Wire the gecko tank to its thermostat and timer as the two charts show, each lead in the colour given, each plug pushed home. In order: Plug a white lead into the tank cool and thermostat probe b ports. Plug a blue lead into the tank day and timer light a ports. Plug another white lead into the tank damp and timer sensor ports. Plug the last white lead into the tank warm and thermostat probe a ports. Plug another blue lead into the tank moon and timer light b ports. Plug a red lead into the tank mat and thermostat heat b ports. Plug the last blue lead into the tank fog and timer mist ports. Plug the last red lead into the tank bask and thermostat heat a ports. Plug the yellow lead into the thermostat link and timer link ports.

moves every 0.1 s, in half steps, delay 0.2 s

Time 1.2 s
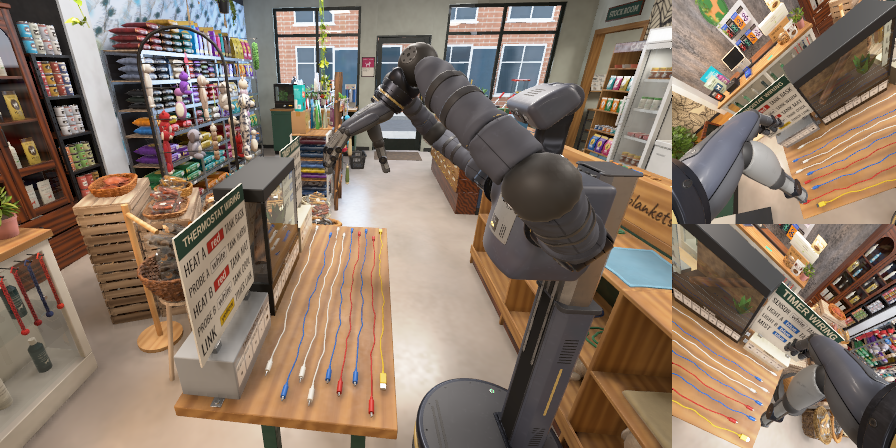C524 R521556550500600500400500507096t515488623i521606624m504606625r487607622l472604602e597555589 L511545424500600500600500493096t515512623i521394624m504394625r487393622l472396602e569535359

hold
R500494500 L500494500
R500482500e500482500 L500482500e500482500
R500466500e500466502 L500468500e500466498
R502454500e500456500 L502454500e500456500
R502448500e497454496 L502446500e501454504
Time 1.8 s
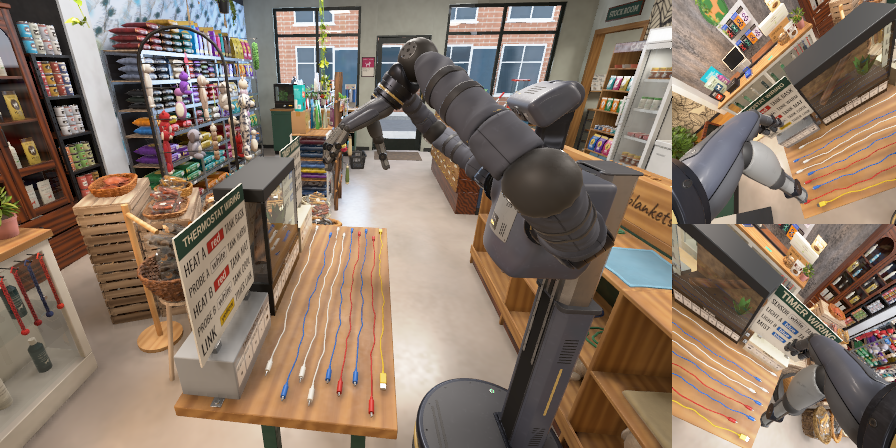C524 R521553550500600500400500507096t515488623i521606624m504606625r487607622l472604602e597553589 L511542424500600500600500493096t515512623i521394624m504394625r487393622l472396602e569533360

R500450500e497454496 L502450500e501456504
R500458500e500460500 L500460500e500460500
R500464500e500462502 L500464500e500462498
R500462500e500460500 L500460500e500460500
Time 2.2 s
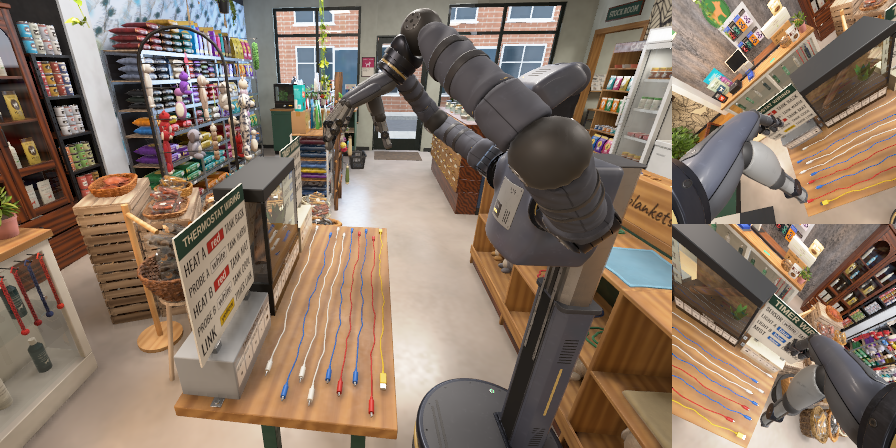C524 R521543550500600500400500507096t515488623i521606624m504606625r487607622l472604602e597543588 L511531424500600500600500493096t515512623i521394624m504394625r487393622l472396602e570523360

R500460500e500460500 L500460500e500460500
R502468498e503464504 L500470500e499464496
R500486500e505478503 L500486500e499478494
R500498500
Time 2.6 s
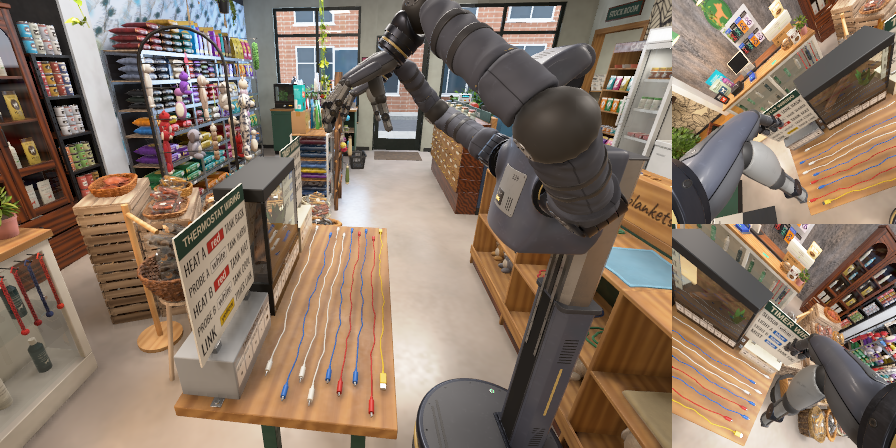C524 R521533550500600500400500507096t515488623i521606624m504606625r487607622l472604602e597532588 L511522424500600500600500493096t515512623i521394624m504394625r487393622l472396602e569513360

hold
hold
hold
hold
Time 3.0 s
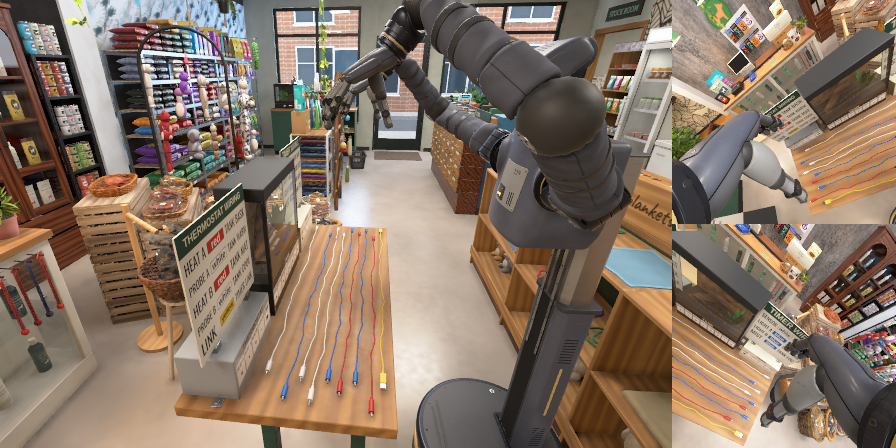C524 R521533550500600500400500507096t515488623i521606624m504606625r487607622l472604602e597532589 L511522424500600500600500493096t515512623i521394624m504394625r487393622l472396602e569512359

B507500498
B521500495
B535500491
B543500489
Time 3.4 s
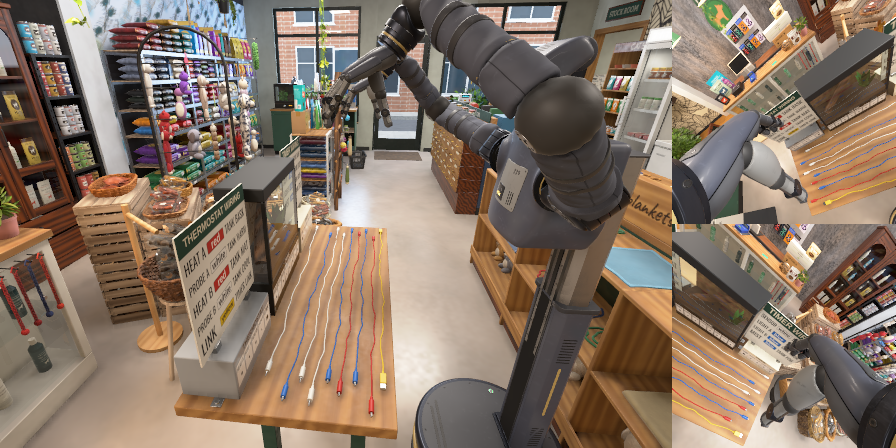C524 R521533551500600500400500508096t515488623i521606624m504606625r487607622l472604602e596531589 L510521424499600500600501492096t515512623i521394624m504394625r487393622l472396602e568512360

R480508503 B543499488
L494502501 B535500490
B521500496
hold
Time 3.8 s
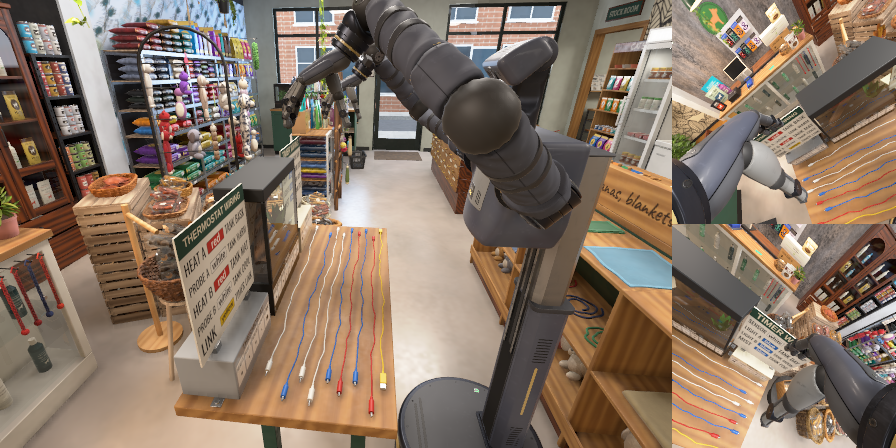C524 R501534557501600500401501511096t515488623i521606624m504606625r487607622l472604602e581532592 L485523431501600500599499489096t515512623i521394624m504394625r487393622l472396602e544512364

hold
hold
hold
hold
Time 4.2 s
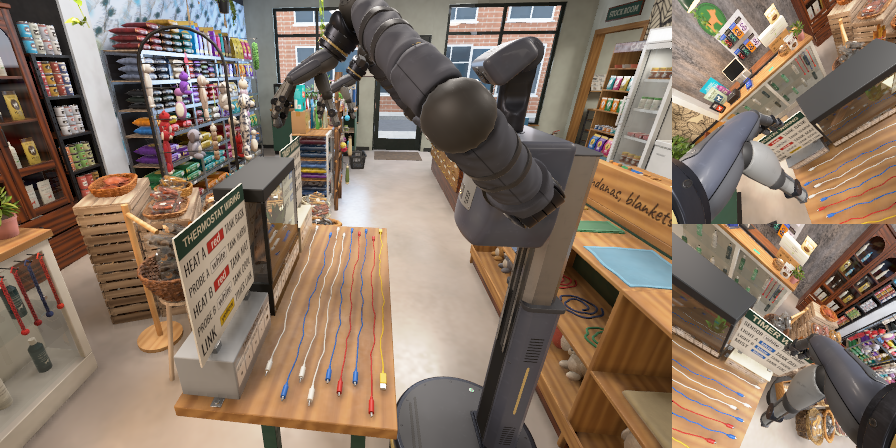C524 R502533557500600500401500511096t515488623i521606624m504606625r487607622l472604602e580531593 L487521431500600500599500489096t515512623i521394624m504394625r487393622l472396602e542512364

hold
hold
hold
hold
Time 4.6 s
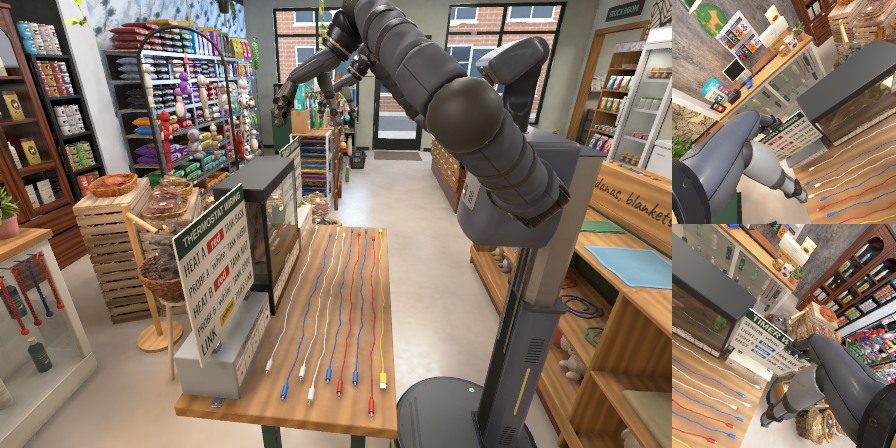C524 R500534558501600500401501511096t515488623i521606624m504606625r487607622l472604602e579531593 L485522432500600500599500489096t515512623i521394624m504394625r487393622l472396602e542512365

hold
R498502500 L498502500 E503508
E509527
E516548
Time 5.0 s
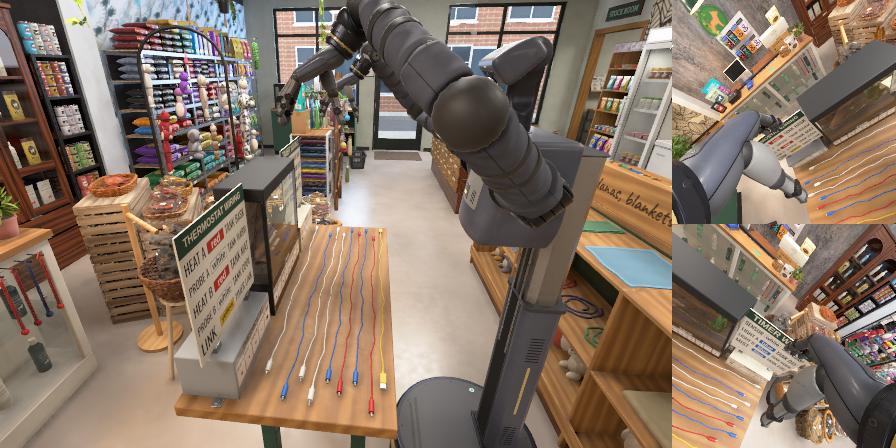C524 R503533557500600500401500511096t515488623i521606624m504606625r487607622l472604602e579531593 L488521431500600500599500489096t515512623i521394624m504394625r487393622l472396602e542512365

E518554
E514539
hold
hold
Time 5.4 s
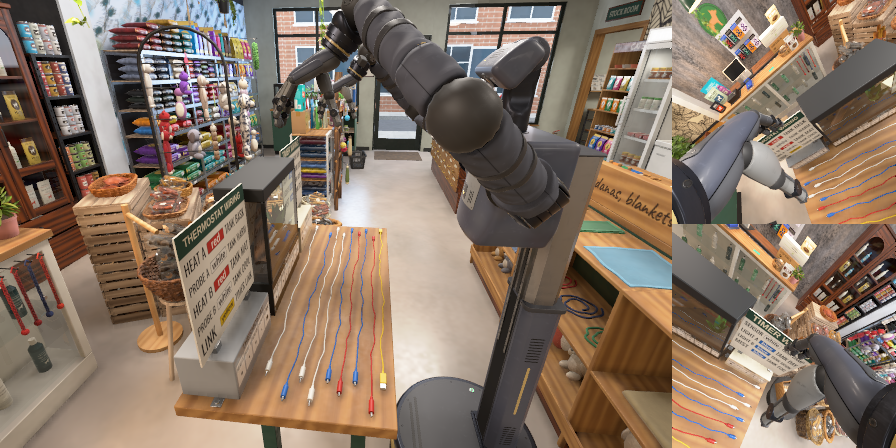C524 R501534557500600500401500511096t515488623i521606624m504606625r487607622l472604602e579532593 L486522431500600500599500489096t515512623i521394624m504394625r487393622l472396602e542512365

R498500500
L498500500
hold
hold
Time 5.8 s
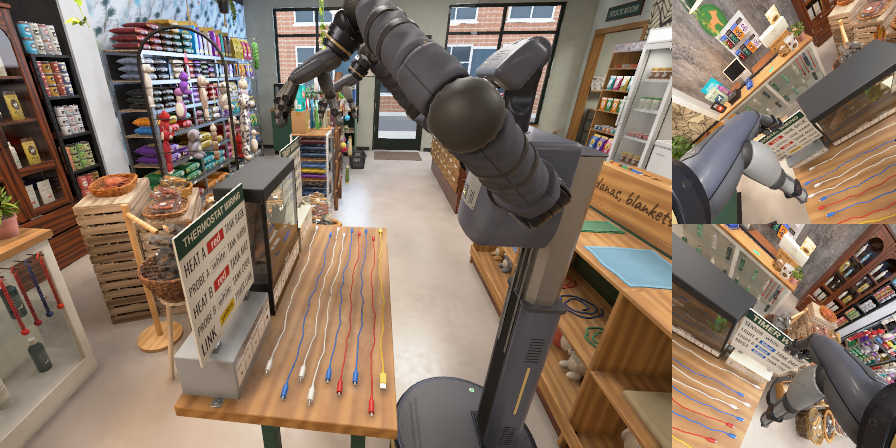C524 R502533557500600500401500511096t515488623i521606624m504606625r487607622l472604602e579532593 L486522431500600500599500489096t515512623i521394624m504394625r487393622l472396602e542512365

hold
Li499500500m500507500r500502500
Li497500500m500533494r500520501l501508504
Li495500500m501556473r501552487l503537506
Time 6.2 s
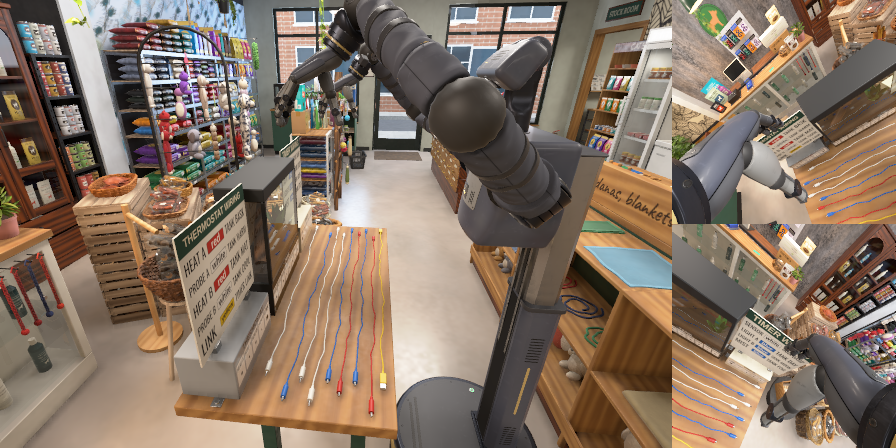C524 R502533557500600500401500511096t515488623i521606624m504606625r487607622l472604602e579532593 L487521431500600500599500489096t515512623i521394624m504394625r487393622l472396602e542512365

Li495500500m502552456r502563458l507561486
Lm502529460r502544447l506556457
Lm501509477r502516459l505528452
Lm501503492r501502485l501504471
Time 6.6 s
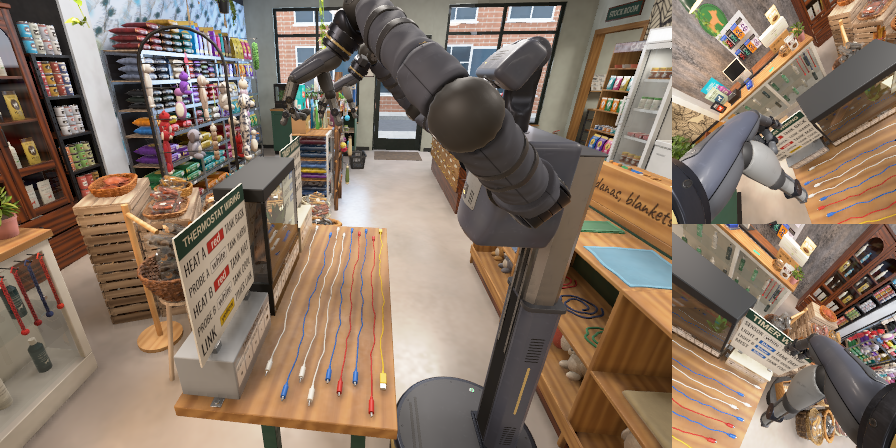C524 R502533557500600500401500511096t515488623i521606624m504606625r487607622l472604602e579532593 L486522431500600500599500489072t515512623i516395624m506455585r489459585l478457590e542512365

Lm500501494r500500498l500499493
Lm500500496r500500498l500500498
Lr500500498l500500498
Ri499500500m500490500r500497501 Lr500500498l500500498
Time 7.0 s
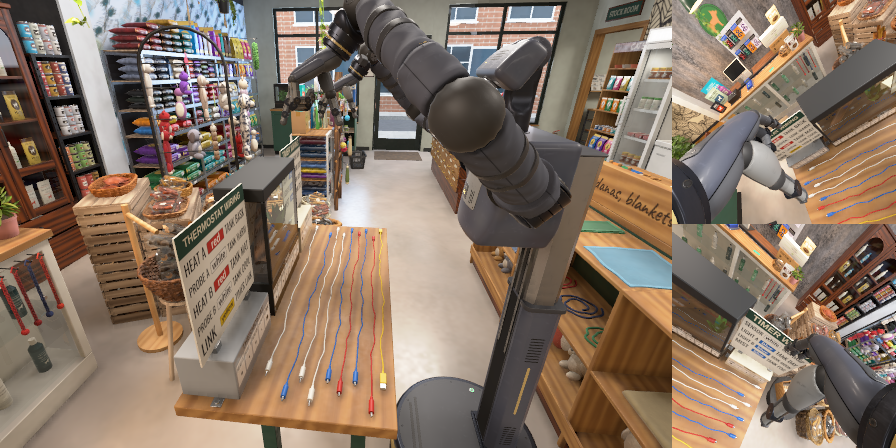C524 R502533557500600500401500511096t515488623i521606624m504606625r487607622l472604602e579532593 L486522431500600500599500489071t515512623i515395624m506457576r490460570l479461562e542512365

Ri497500500m500466493r500476499l501488505 Lr500500498
Ri495500500m501445471r501442481l505457504
Ri495500500m502450457r502439455l507437481
Rm502472461r502460450l506449455
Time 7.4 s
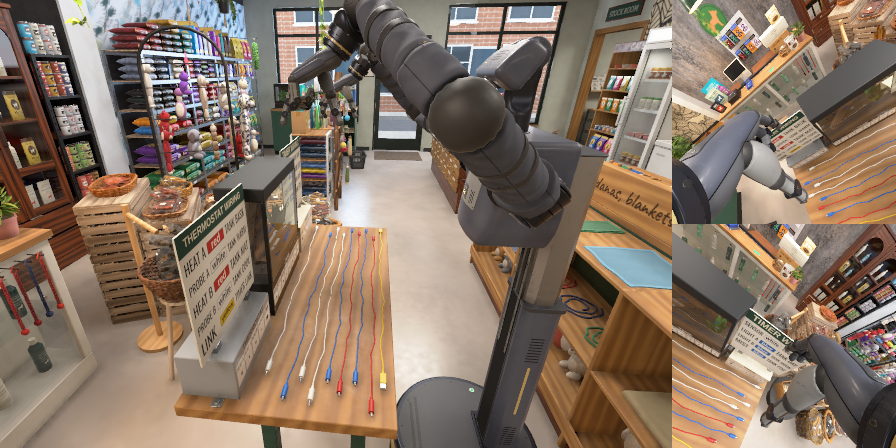C524 R502533557500600500401500511086t515488623i518606624m505572617r487579620l473589608e579532593 L486522431500600500599500489072t515512623i515395624m506457575r490460567l479461560e542512365

Rm501491479l502477457
Rm501498492r501499488l500497475
Rm500499494l500500494
Rr501501495l501500496
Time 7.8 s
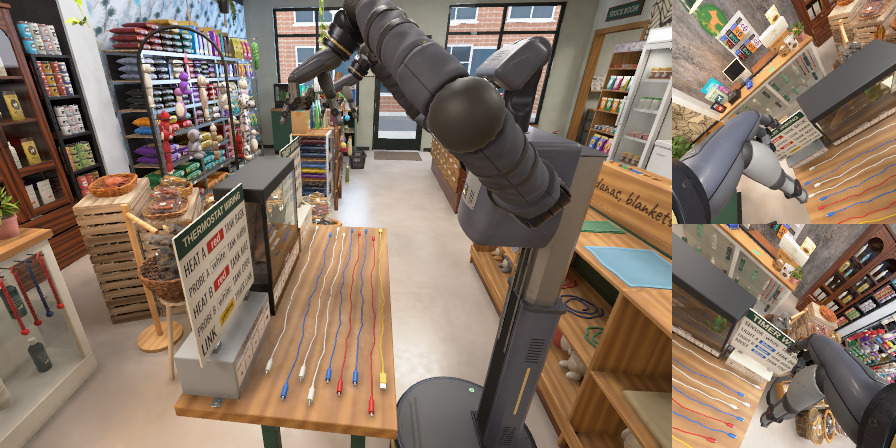C524 R502533557500600500401500511072t515488623i515605624m506544579r489539571l478538565e579532593 L486522431500600500599500489072t515512623i515395624m506457575r490460566l479461560e542512365

hold
Rr500500498l501500498
Rr500500499l500501499
hold
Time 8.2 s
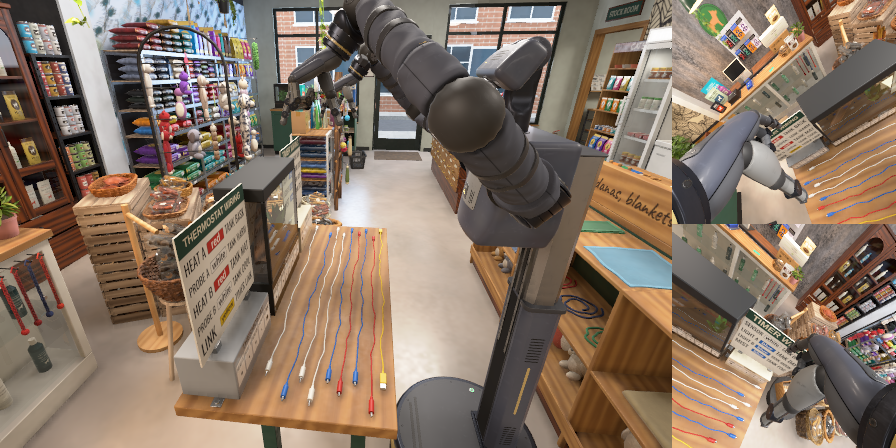C524 R502533557500600500401500511072t515488623i515605624m506543574r490540567l479539559e579532593 L486522431500600500599500489072t515512623i515395624m506457575r490460566l479461560e542512365

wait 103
L498502500
L496508498
L494516499500502498500
L490522497e488520497
L486526498e483528496
L483532496502502498500e485530494
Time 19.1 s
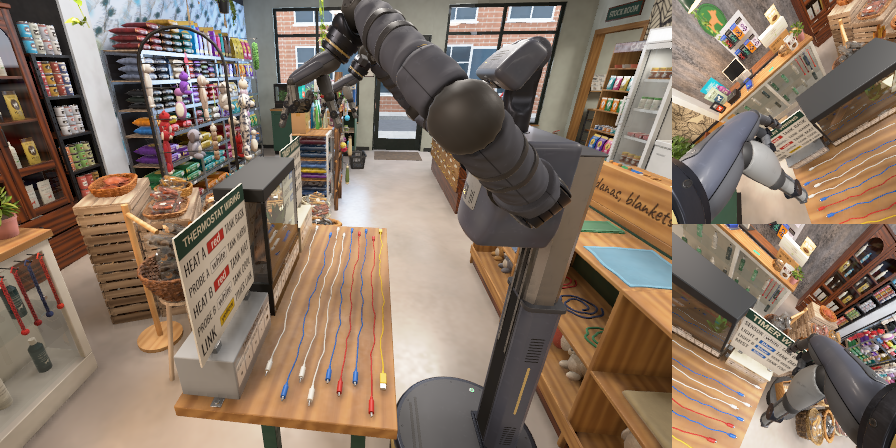C524 R502533557500600500401500511072t515488623i515605624m506543574r490540566l479539559e579532593 L485524431501600500599499488072t515512623i515395624m506457575r490460566l479461560e541514364

L481538496502504498500e485534492
L481544494e483540492
L481550492500504498500e483546490
L479556490502504498500e483552488
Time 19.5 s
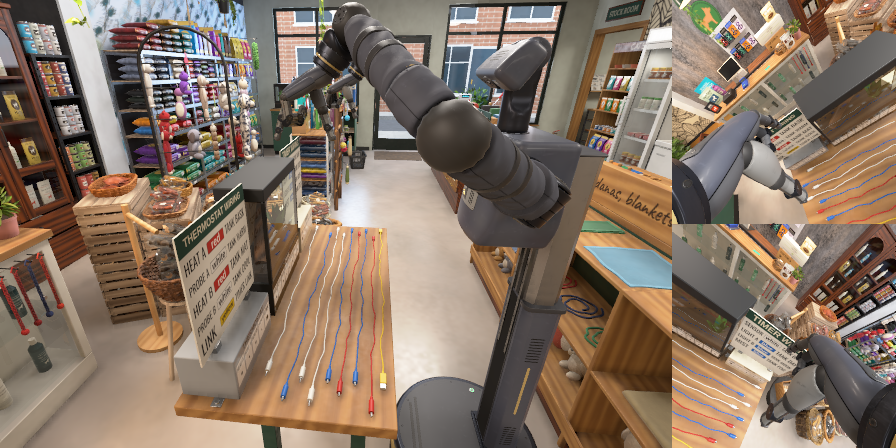C524 R502533557500600500401500511072t515488623i515605624m506543574r490540566l479539559e579532593 L482530431502600501599498486072t515512623i515395624m506457575r490460566l479461560e538520363

L477560489e485556488
L478566486502502498500e488560485
L480570482e490564485
L482572480e494566485
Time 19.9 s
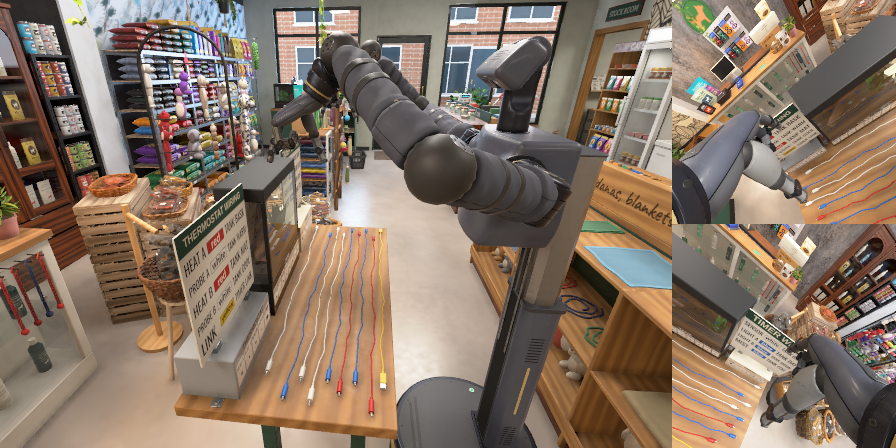C524 R502533557500600500401500511072t515488623i515605624m506543574r490540566l479539559e579532593 L477543429503600501599497484072t515512623i515395624m506457575r490460566l479461560e534531361

L483576478e500570482
L485580474e504574481
L488582469500498500500e510572479
L492584465498496500500e518570478
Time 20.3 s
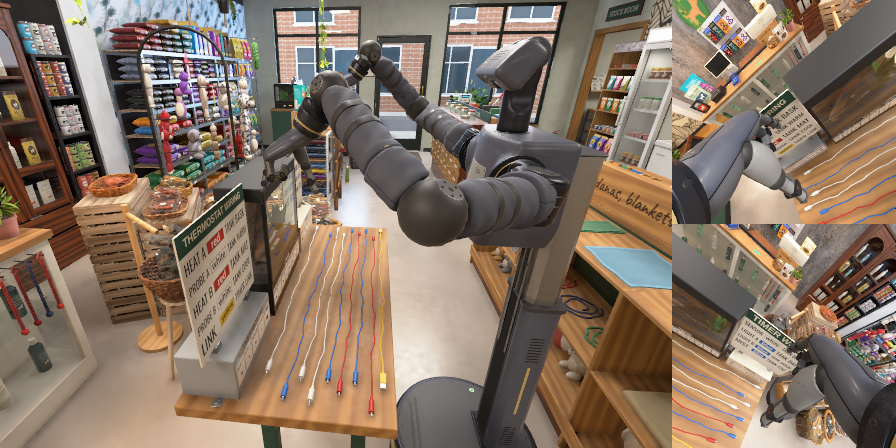C524 R502533557500600500401500511072t515488623i515605624m506543574r490540566l479539559e579532593 L473559424504600502599496483072t515512623i515395624m506457575r490460566l479461560e533546357

L496584462498496500500e522570479
L499584458496496500500e528572479
L505582453494494501500e534564476
L511582451492494501500e539564475
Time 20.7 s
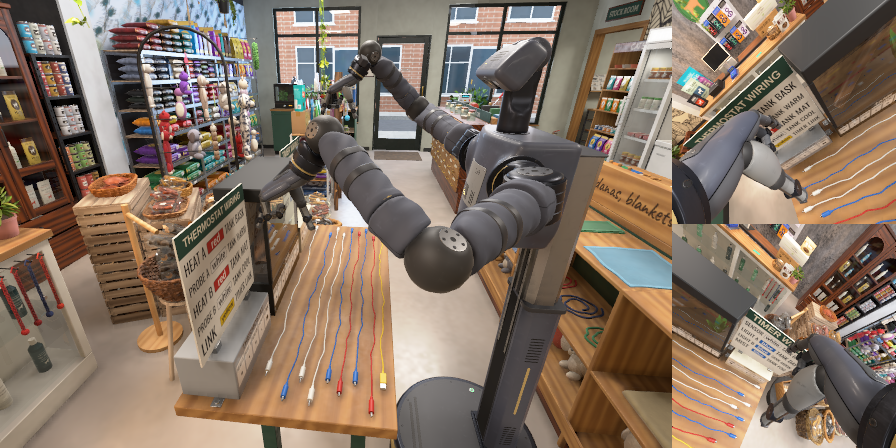C524 R502533557500600500401500511072t515488623i515605624m506543574r490540566l479539559e579532593 L471577417504600501599496486072t515512623i515395624m506457575r490460566l479461560e536562353

L512578446490494503500e544560477
L516576444490494503500e548550477
L522572441488494501500e550544476
L526566441486494502500e552536476
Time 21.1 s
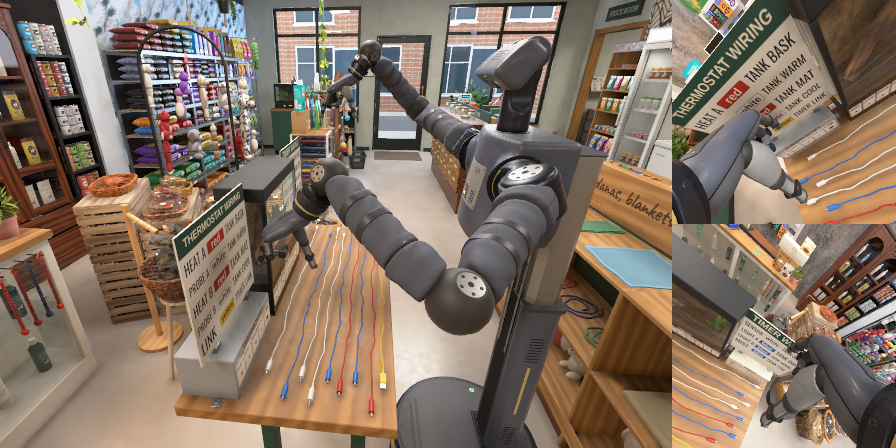C524 R502533557500600500401500511072t515488623i515605624m506543574r490540566l479539559e579531593 L473595405503600496599497490072t515512623i515395624m506457575r490460566l479461560e545575348

L528562443484494502500e552532478
L530556442482496504500e554528480
L532550442482496502500e554522480
L534542442482496502500e552514480
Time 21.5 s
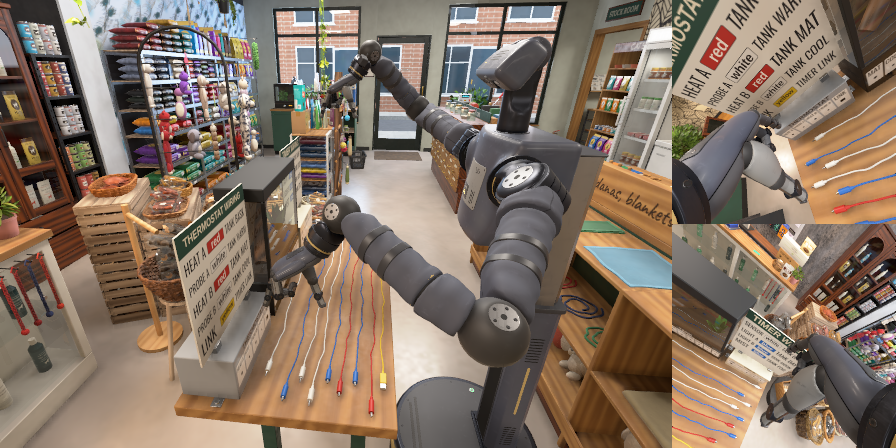C524 R502533557500600500401500511072t515488623i515605624m506543574r490540566l479539559e579532593 L478611392501599486600498495072t515512623i515395624m506457575r490460566l479461560e557584342

L534536446480498502500e548510482
L535532450480500502500e547506485
L533526454480500502500e543500485
L532520458480502500500e539496486
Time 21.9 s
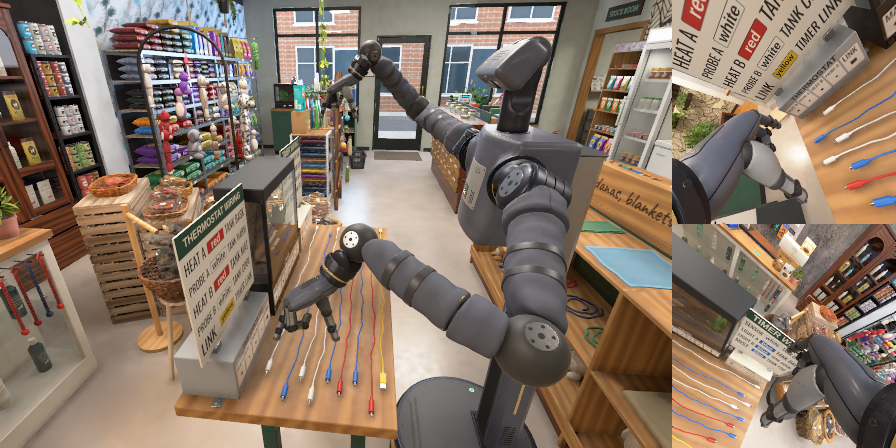C524 R502533557500600500401500511072t515488623i515605624m506543574r490540566l479539559e579532593 L485620379500596472600500497072t515512623i515395624m506457575r490460566l479461560e568587338

L530516460480504500500e535494488
L526512465480504502500e533494488
L525508469482502502500e529492489
L523506473484504500500e525490491
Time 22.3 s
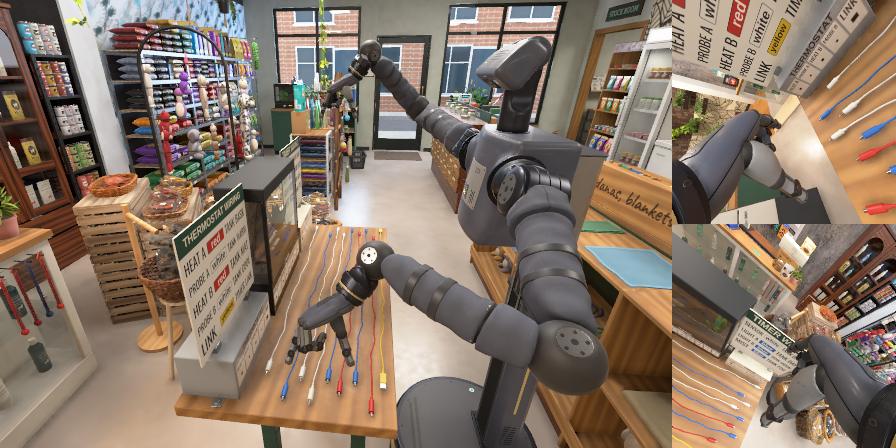C524 R502533557500600500401500511072t515488623i515605624m506543574r490540566l479539559e579531593 L492625369498591458600500496072t515512623i515395624m506457575r490460566l479461560e578587334

L520504478486504500500e521490492
L518502482486504502500e517490494
L516502484488504501500e516492496
L513502487490504499500e513492494
